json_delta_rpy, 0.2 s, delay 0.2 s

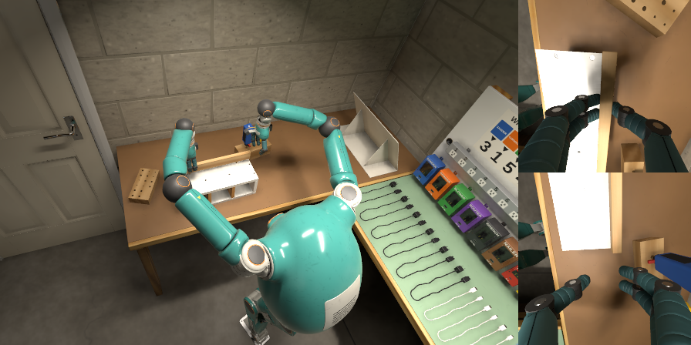R 510 -137 224, 1 0 -100, 98 -21 1, 40, tips 0 -29 145, 12 28 146, -12 28 147. L 601 167 176, -2 -4 -100, 98 -21 -1, 9, tips 0 15 144, 12 -11 146, -12 -12 146. Base. Camera -217 540 1234, 46 -45 -77, -58 -81 12

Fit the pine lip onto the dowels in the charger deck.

{"left": {"position": {"x": 0.0, "y": 0.0, "z": 1.1}, "thumb": {"thumb_x": 0.0, "thumb_y": 33.8, "thumb_z": 19.1}, "index": {"index_x": 0.0, "index_y": -28.9, "index_z": 14.3}, "middle": {"middle_x": 0.0, "middle_y": -29.6, "middle_z": 16.0}}}
